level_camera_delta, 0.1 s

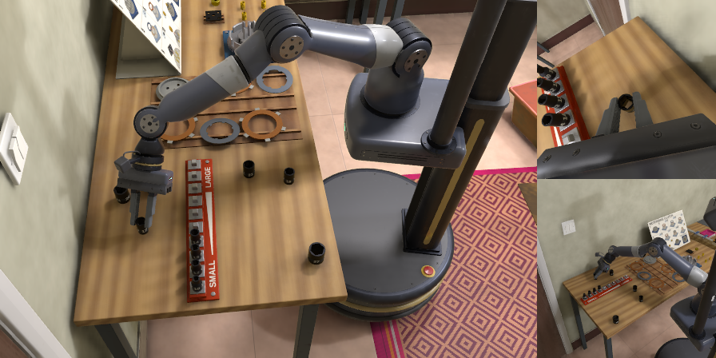R -275 992 659, -13 74 -65, -98 -1 19, 22. Base. Camera 1045, 1 79 62, 100 -1 0

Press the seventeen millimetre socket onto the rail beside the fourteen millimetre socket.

R525477501500511500478 B500500500
